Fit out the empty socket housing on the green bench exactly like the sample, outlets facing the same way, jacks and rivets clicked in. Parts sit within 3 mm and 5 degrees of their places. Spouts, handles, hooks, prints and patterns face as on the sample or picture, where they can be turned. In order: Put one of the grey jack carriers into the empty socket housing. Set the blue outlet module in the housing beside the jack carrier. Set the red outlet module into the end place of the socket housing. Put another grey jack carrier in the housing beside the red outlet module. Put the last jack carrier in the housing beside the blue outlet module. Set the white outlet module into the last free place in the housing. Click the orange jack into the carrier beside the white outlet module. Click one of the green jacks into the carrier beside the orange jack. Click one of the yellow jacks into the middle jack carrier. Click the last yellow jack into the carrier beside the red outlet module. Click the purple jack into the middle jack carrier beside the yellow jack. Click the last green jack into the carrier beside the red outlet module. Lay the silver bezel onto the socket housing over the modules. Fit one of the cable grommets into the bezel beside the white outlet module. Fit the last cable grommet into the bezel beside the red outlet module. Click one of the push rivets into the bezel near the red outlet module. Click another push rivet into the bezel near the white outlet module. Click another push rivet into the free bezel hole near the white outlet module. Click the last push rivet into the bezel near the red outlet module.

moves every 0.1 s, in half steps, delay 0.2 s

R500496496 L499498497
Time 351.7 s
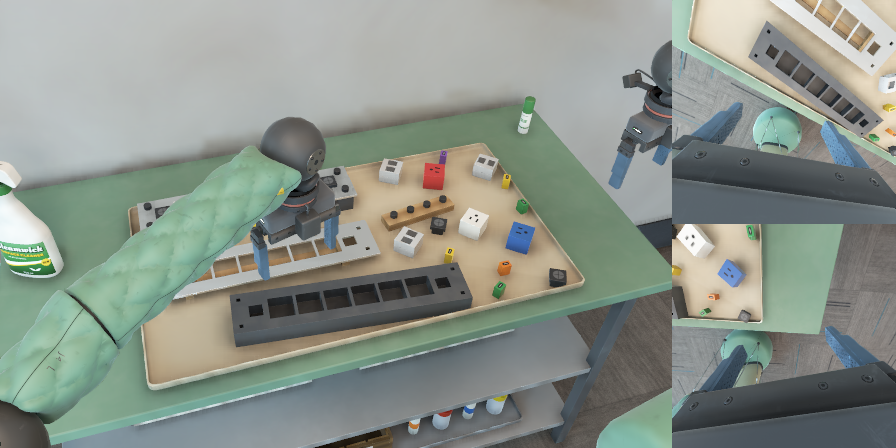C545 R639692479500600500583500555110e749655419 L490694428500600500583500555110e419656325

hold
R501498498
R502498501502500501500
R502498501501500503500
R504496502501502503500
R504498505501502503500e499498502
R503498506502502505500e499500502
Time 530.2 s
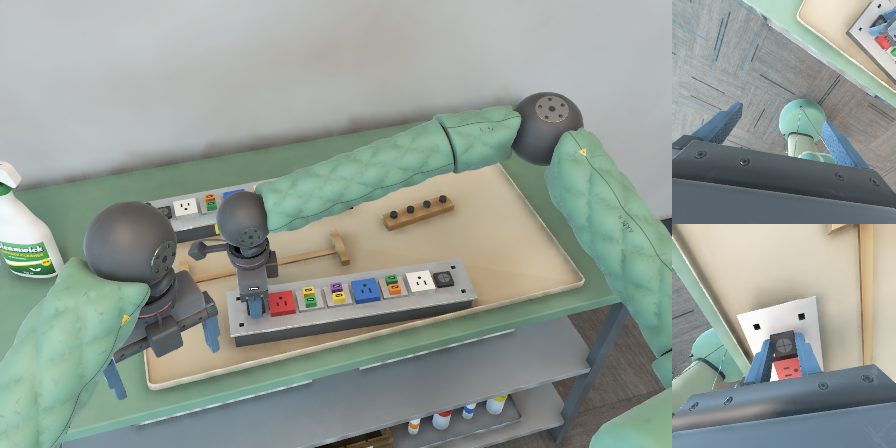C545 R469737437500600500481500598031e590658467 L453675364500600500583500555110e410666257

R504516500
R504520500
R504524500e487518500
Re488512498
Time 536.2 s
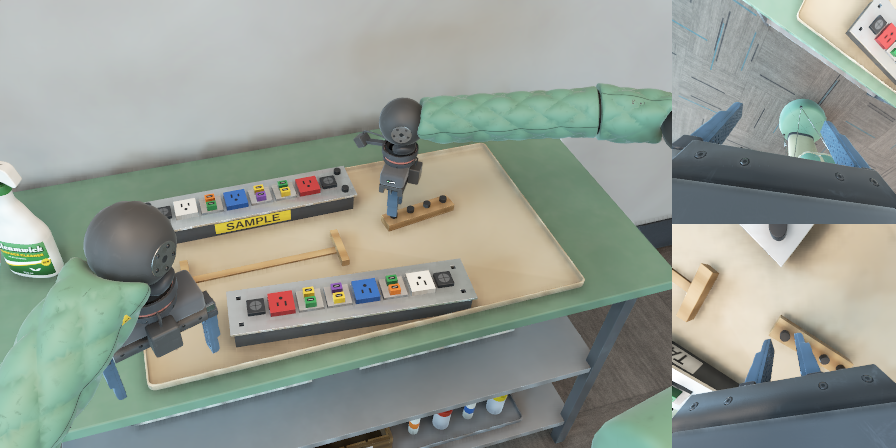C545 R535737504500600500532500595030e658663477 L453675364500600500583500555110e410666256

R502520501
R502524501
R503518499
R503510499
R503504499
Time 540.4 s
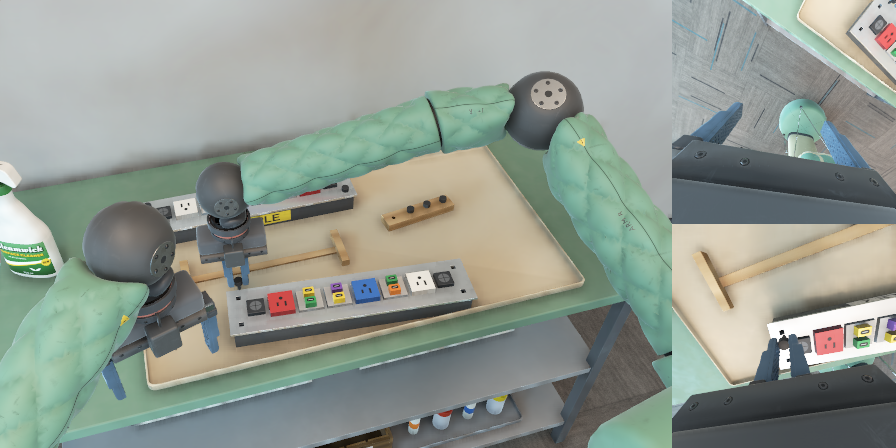C545 R461728444501600500598500521015e585644459 L453675364500600500583500555110e410666257

R504506500
hold
hold
hold
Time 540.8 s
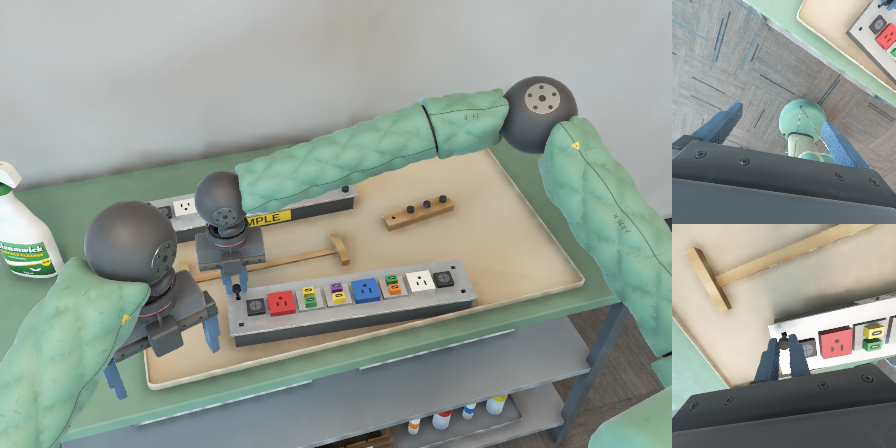C545 R460732443501600500598500520015e583646459 L453675364500600500583500555110e410666257

hold
hold
hold
R504496500
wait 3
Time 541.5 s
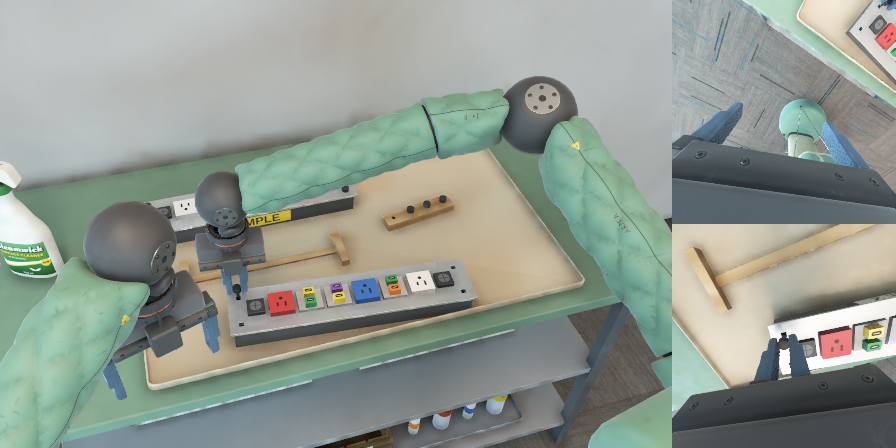C545 R461732443501600500598499520015e583646459 L453675364500600500583500555110e410666257

hold
R502500501
R502502501
R503506499
R503508499
R503510499
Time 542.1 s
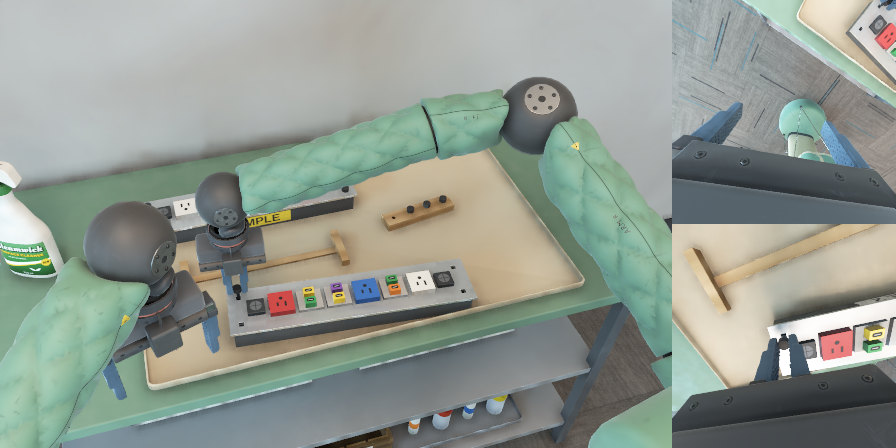C545 R460732444501600500598499520015e583647459 L453675364500600500583500555110e410666257

R503508499
R503508499
R503508499
R503510499
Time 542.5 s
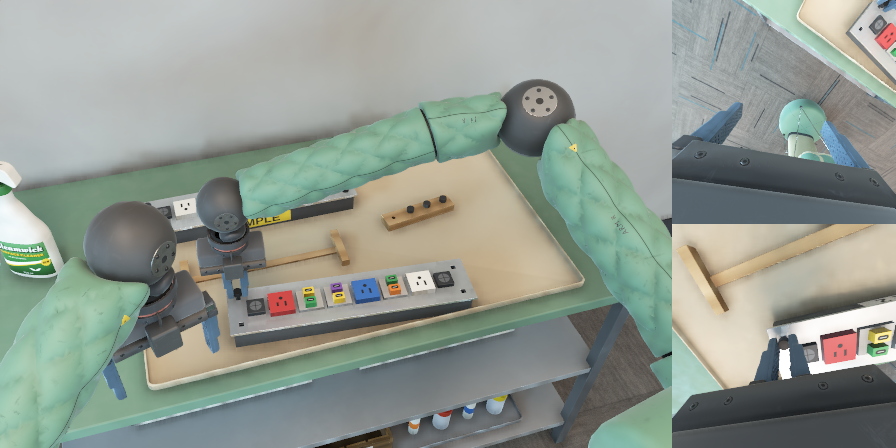C545 R460735443500600500598500520015e583648459 L453675364500600500583500555110e410666257

R503510499
R503510499e486514497
R503508499e486512497
R502512501e483518498
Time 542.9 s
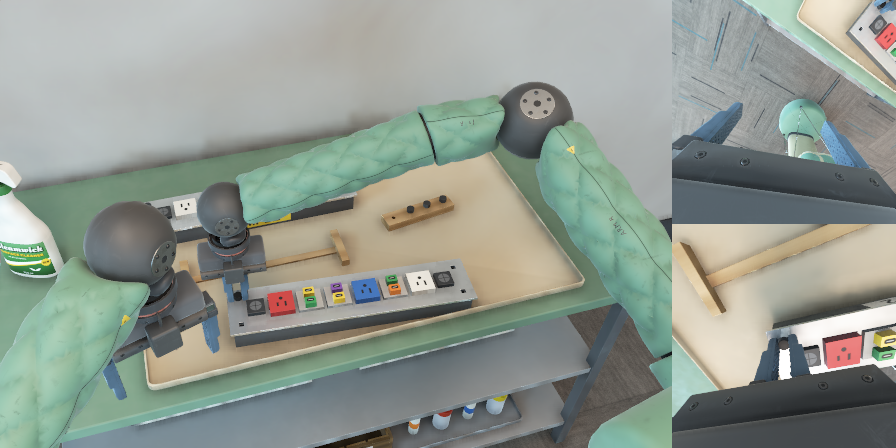C545 R460737443500600500598500520015e582649460 L453675364500600500583500555110e410666257

R502518501e485520499
R502518501500500500500
hold
R504516502
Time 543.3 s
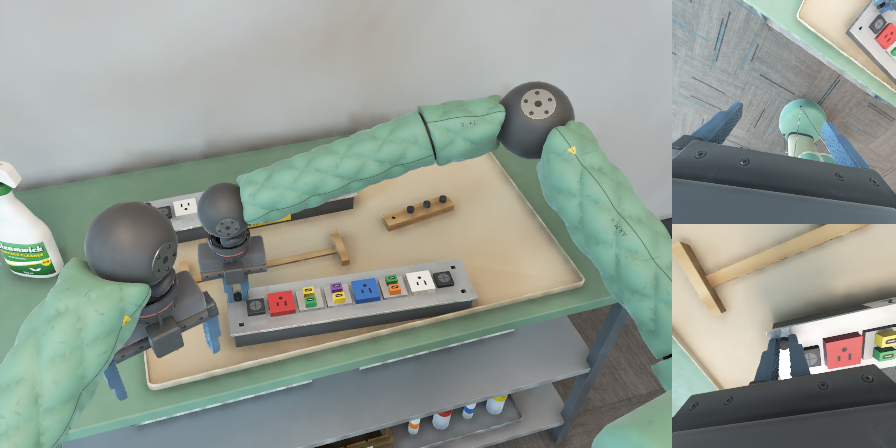C545 R460737443500600500598500520015e582649459 L453675364500600500583500555110e410666257

R504510502
R504506502
R502502501
R502500501
hold
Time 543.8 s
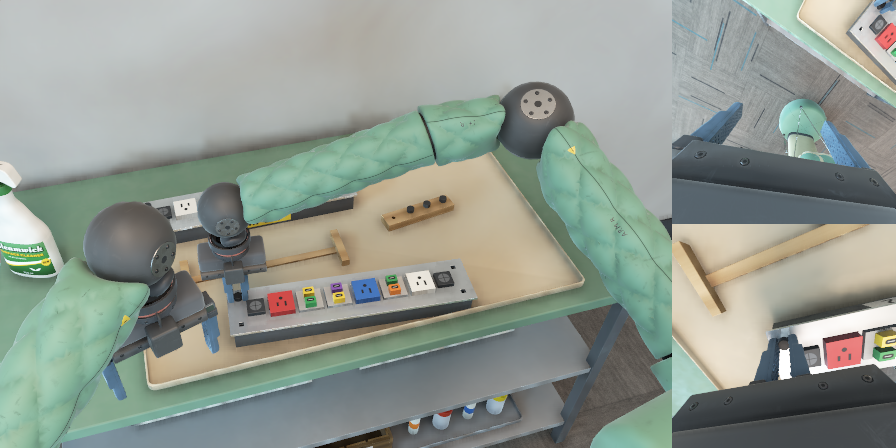C545 R460737443500600500598500520015e582649459 L453675364500600500583500555110e410666257

hold
R503496499500500500500
hold
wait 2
R503496499500500500510
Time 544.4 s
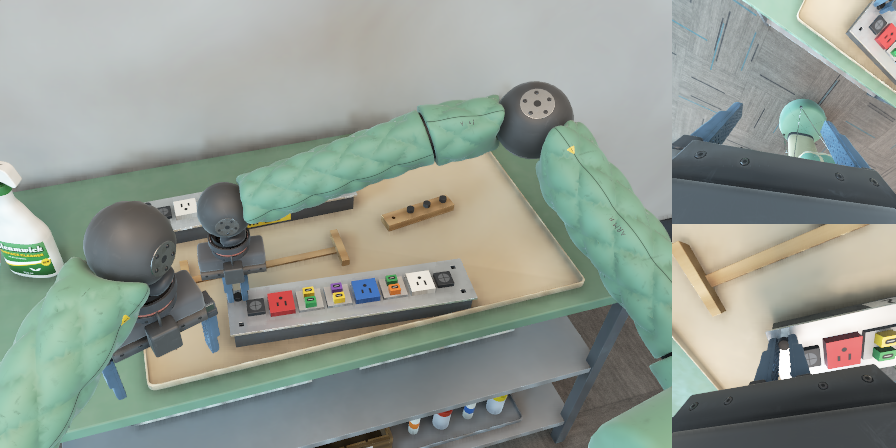C545 R460737443500600500598500520015e582649459 L453675365500600500583500555110e410666257

R503496499500500500508
hold
hold
hold
hold
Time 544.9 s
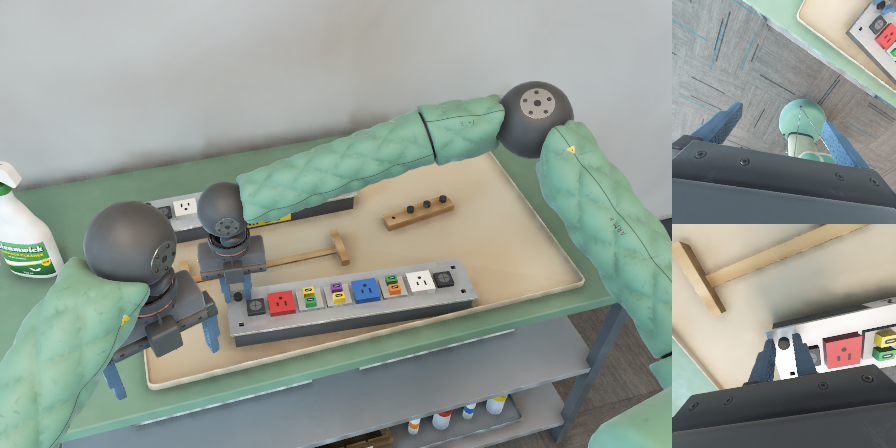C545 R460737443500600500598500520023e582649459 L453675364500600500583500555110e410666257

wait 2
R504492502
R504478502
R512462506
R535454525
R562460546e551488519
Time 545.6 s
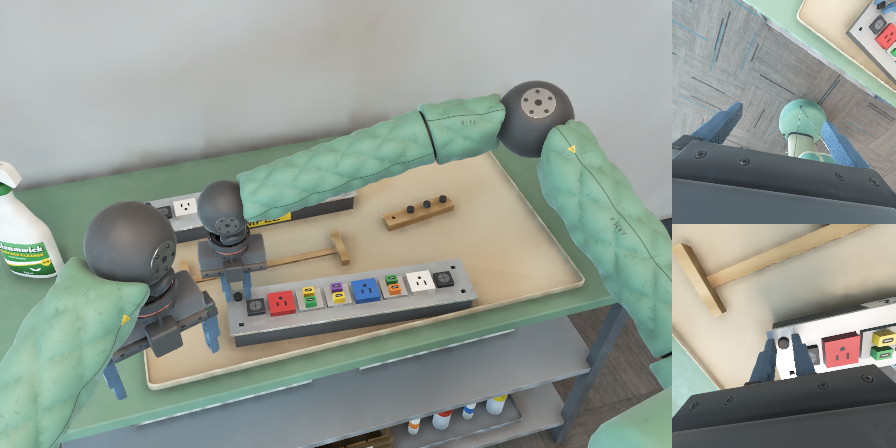C545 R461736444501600500598500520023e583648459 L453675364500600500583500555110e410666257

R580476559e568494526
R587490563500500500508e572504530
R590496566e577510530
R588496566e574510527
